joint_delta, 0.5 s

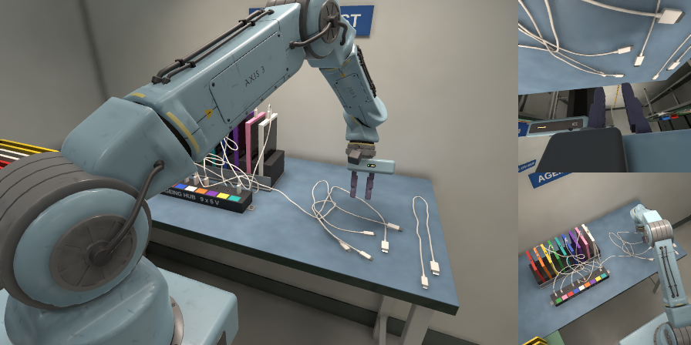R joints 18 61 -5 72 -31 81 -48, 581 -231 903, -40 -6 -91, 15 -99 0, 23. Torso joints 594. Camera -77 -248 1271, 82 34 -45, 38 -92 0

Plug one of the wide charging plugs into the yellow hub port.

R483508489492462502472500
